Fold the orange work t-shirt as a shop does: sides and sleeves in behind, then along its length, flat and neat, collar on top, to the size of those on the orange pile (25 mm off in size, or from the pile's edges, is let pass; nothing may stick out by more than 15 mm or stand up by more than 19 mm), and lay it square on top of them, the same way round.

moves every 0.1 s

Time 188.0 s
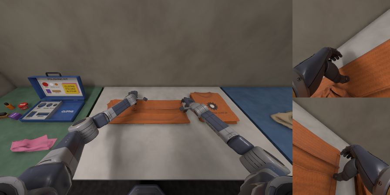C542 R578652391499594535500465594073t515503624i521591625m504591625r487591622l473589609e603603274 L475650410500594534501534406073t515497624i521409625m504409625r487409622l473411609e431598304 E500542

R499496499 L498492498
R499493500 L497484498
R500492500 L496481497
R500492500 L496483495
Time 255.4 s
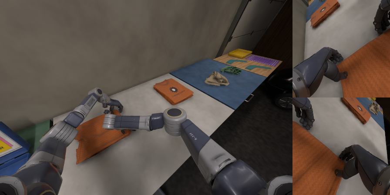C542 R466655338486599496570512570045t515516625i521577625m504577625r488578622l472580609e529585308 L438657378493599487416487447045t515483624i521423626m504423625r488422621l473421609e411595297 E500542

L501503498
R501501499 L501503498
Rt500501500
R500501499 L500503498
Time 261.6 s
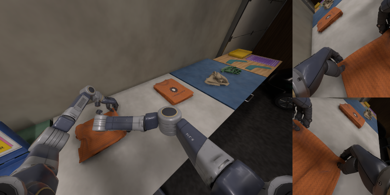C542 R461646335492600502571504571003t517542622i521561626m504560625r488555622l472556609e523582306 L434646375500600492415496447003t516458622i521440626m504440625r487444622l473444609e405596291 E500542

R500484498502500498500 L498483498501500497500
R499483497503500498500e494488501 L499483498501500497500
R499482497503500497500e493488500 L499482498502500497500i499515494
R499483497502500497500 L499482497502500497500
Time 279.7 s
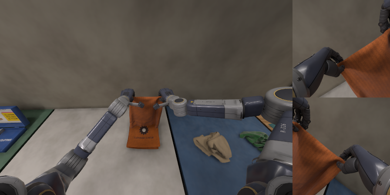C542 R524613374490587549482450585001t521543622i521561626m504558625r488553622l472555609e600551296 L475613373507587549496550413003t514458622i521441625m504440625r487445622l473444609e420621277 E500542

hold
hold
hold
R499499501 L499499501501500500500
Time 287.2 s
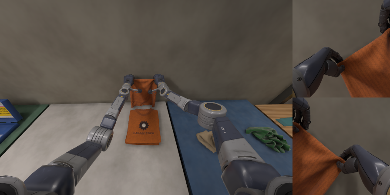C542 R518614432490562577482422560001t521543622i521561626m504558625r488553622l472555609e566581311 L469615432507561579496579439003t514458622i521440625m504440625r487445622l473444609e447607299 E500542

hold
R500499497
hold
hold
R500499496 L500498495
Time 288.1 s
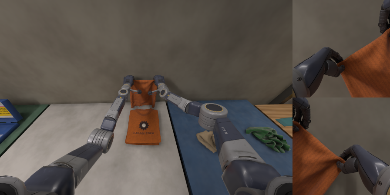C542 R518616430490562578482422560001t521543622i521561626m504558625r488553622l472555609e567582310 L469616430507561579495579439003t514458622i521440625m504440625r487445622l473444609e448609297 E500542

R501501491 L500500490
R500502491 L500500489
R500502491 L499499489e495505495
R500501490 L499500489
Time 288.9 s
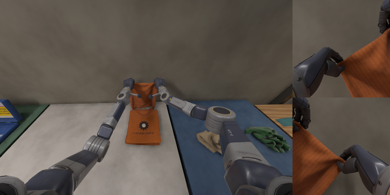C542 R519619423490562578482422560001t521543622i521561626m504558625r488553622l472555609e574584308 L470618422507562579495579439003t514458622i521440625m504440625r487445622l473444609e443615291 E500542

R500502486 L499500487
R500501486 L500501485
R500501485 L500501484
R500501484e508500497 L500501484
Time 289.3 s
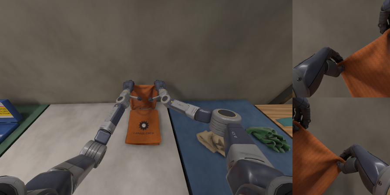C542 R519620417490562578482422560001t521543622i521561626m504558625r488553622l472555609e578585306 L470619416507561579495579439003t514458622i521440625m504440625r487445622l473444609e439619287 E500542

R500501484 L499501484
R501501484 L500501484
R500502484 L500501483
R500502484 L500501483
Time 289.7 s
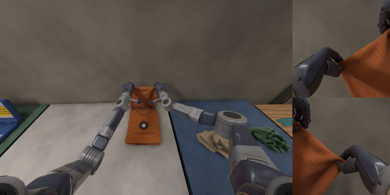C542 R519621411490562578482422560001t521543622i521561626m504558625r488553622l472555609e583586304 L470620410507561579495579439003t514458622i521440625m504440625r487445622l473444609e437622282 E500542

R500502484 L499502484
R500502484 L499503484
R500503484e506501496 L499503484
R500503485 L500503485
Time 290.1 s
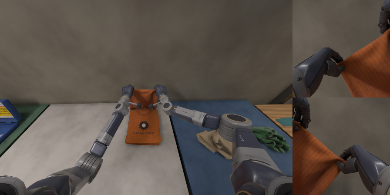C542 R519622404490562578482422560001t521543622i521561626m504558625r488553622l472555609e586587301 L470622403507561579495579439003t514458622i521440625m504440625r487445622l473444609e436626276 E500542

R500503485 L500503485
R500503485 L500503486
R500504486 L499503486
R500504487 L499504487
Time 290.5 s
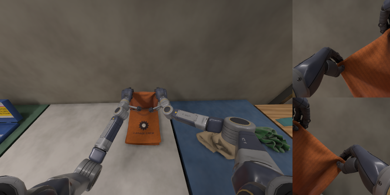C542 R519624399490562578482422560001t521543622i521561626m504558625r488553622l472555609e589589299 L470624398507561579495579439003t514458622i521440625m504440625r487445622l473444609e436629271 E500542

R499503488 L499503487
R500503488e503502497 L499503488
R500503489e503500498 L500503489
R499503490 L500502490
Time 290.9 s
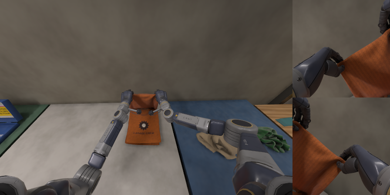C542 R519626394490562578482422560001t521543622i521561626m504558625r488553622l472555609e591590297 L470625393507561579495579439003t514458622i521441625m504440625r487445622l473444609e437631266 E500542

R500503491 L499503490
R500502491 L499502491
R500501492 L499502492
R500501494 L500501495
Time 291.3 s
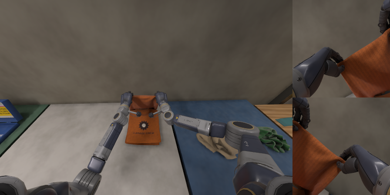C542 R519627392490562578482422560001t521543622i521561626m504558625r488553622l472555609e592591296 L470627391507561579495579439003t514458622i521441625m504440625r487445622l473444609e437632263 E500542

hold
L500499498
hold
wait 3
R500500500
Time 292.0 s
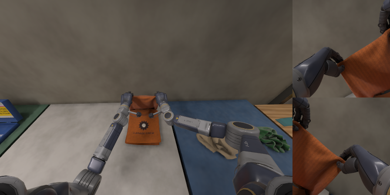C542 R519627391490562578482422560001t521543622i521561626m504558625r488553622l472555609e592592295 L470627390507561579495579439003t514458622i521441625m504440625r487445622l473444609e437632262 E500542

hold
L499499499
hold
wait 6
R500500496 L500501497
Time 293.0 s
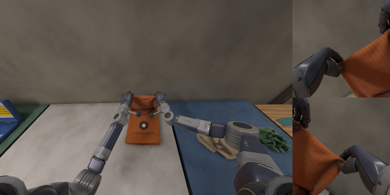C542 R519628391490562578482422560001t521543622i521561626m504558625r488553622l472555609e592592295 L470627390507561579495579439003t514458622i521441625m504440625r487445622l473444609e437632262 E500542

R500501494 L500502495499499500500
R500502492500499500500 L500503493
R500502491 L500504492
R500504491499500500500 L500505491
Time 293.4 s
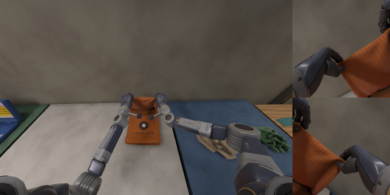C542 R519629388489563577482422560001t521543622i521561626m504558625r488553622l472555609e593593294 L470629388506562578496578438003t514458622i521441625m504440625r487445622l473444609e438633260 E500542

R500505490 L499505490
R500505489 L499505489499500500500
R500506488e501502498 L499506489
R500507488 L500507488
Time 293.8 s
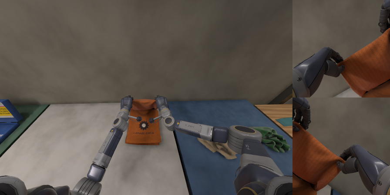C542 R519632384489563577482423561001t521543622i521561626m504558625r488553622l472555609e594594292 L470632383506563577496578437003t514458622i521441625m504440625r487445622l473444609e439634255 E500542

R500507488499500500500 L500507487
R500508487 L500507487
R499508486 L499508487499500500500
R499509486 L499510486
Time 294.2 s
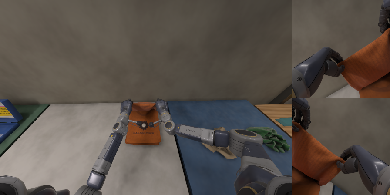C542 R519636379489564576482423562001t521543622i521561626m504558625r488553622l472555609e595597290 L470636378506564577496577436003t514458622i521441625m504440625r487445622l473444609e441635250 E500542

R500509486499500500500 L499510485
R500511485 L500510485
R500511485 L500510485499500500500
R500511485e500504496 L500512485
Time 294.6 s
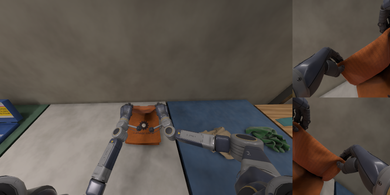C542 R519640374489565576482424563001t521543622i521561626m504558625r488553622l472555609e596600287 L470640373506564576496576436003t514458622i521441625m504440625r487445622l473444609e443636243 E500542

R500512485 L499512485
R500513485499500500500 L499513485
R500513485 L499513485
R499514484 L500514485
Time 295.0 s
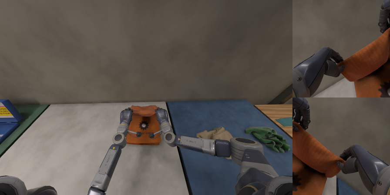C542 R519647367489565575482425563001t521543622i521561626m504558625r488553622l472555609e596603284 L470647366506565576496576435003t514458622i521441625m504440625r487445622l473444609e445636236 E500542

R499514485 L500514485
R500515485 L499514485499500500500
R500515485 L499515485
R500515485499500500500 L499515486
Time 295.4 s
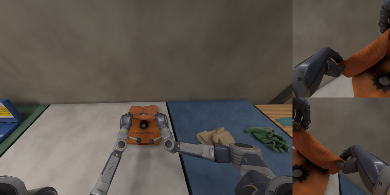C542 R519654361489565575482425563001t521543622i521561626m504558625r488553622l472555609e596606281 L470654360506566575495575434003t514458622i521441625m504440625r487445622l473444609e446635230 E500542

R500515486 L500515486
R499514486e497505498 L500515486
R499514486 L499514486
R500514487 L499513487
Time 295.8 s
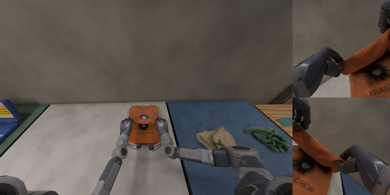C542 R519661355489566574482425564001t521543622i521561626m504558625r488553622l472555609e595609279 L470660354506566575495575434003t514458622i521441625m504440625r487445622l473444609e445635225 E500542

R500513487 L500513487
R500512488499500500500 L500513488499500499500
R500512489 L499512488
R500511489 L499511489e491499497
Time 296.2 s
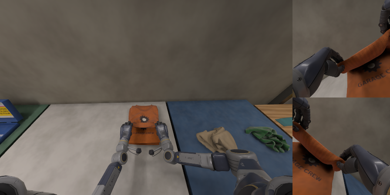C542 R519666351489567574482426564001t521543622i521561626m504558625r488553622l472555609e594611277 L470665350507566575496575434003t514458622i521441625m504440625r487445622l473444609e444634222 E500542

R500511489 L500511490e490499498
R499510490 L500511490e493499498
R500509491 L499510491e495499498
R500509491499500499500 L500509491e495499498
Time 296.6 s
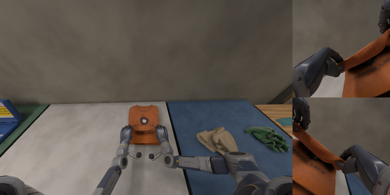C542 R519670347489567574482426564001t521543622i521561626m504558625r488553622l472555609e593613275 L470670346507566574496575434003t514458622i521441625m504440625r487445622l473444609e440633221 E500542

R500509491 L499508492499500500500e495499498
R500508492 L499508492
R500507493 L500508493
R499506494 L500507493
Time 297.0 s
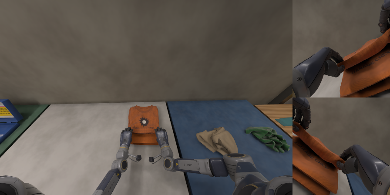C542 R519674344490567573481426565001t521543622i521561626m504558625r488553622l472555609e592615274 L470675343507567574496574433003t514458622i521441625m504440625r487445622l473444609e439633220 E500542

R500506494 L500505494e495499501
R500505494 L499505495e495500501
R500504496 L499504496
R500502497 L499502497
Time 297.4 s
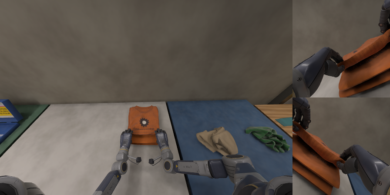C542 R519677342490567573481426565001t521543622i521561626m504558625r488553622l472555609e591616274 L470677341507567574496574433003t514458622i521441625m504440625r487445622l473444609e437633220 E500542

L500500498
hold
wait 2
R499500498499501501500 L500500499
R499501498 L500501498501501500500
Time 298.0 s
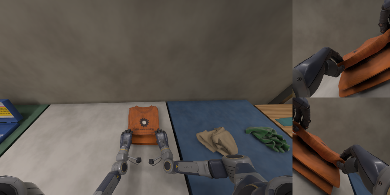C542 R519677342490568573482427566001t521543622i521561626m504558625r488553622l472555609e591616273 L470677341507567574496574433003t514458622i521441625m504440625r487445622l473444609e437633220 E500542

R499501497 L500501497e495499502
R500501495501500500500 L500501495e494499501
R500502494 L500502495
R500502494 L499502494
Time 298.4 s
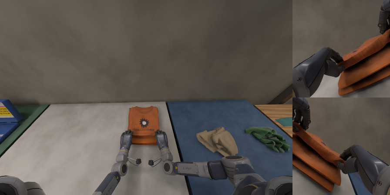C542 R519678340490568573483426566001t521543622i521561626m504558625r488553622l472555609e590617273 L470678340507567574495575434003t514458622i521441625m504440625r487445622l473444609e435633220 E500542

R500501495 L499502494501500500500
R500502494501500500500 L500502494
R500502494 L500502494
R500502494 L500501494501500500500
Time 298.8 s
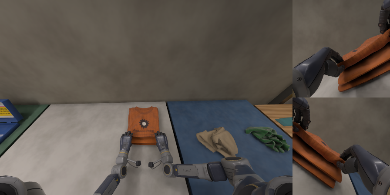C542 R519679338490567574483426565001t521543622i521561626m504558625r488553622l472555609e590618272 L470679338507566575495575434003t514458622i521441625m504440625r487445622l473444609e434632219 E500542

R500502494501500500500 L500501494e494499501
R500502494 L500502494e493499501
R499502494 L499502494501500500500
R500501494 L499502494
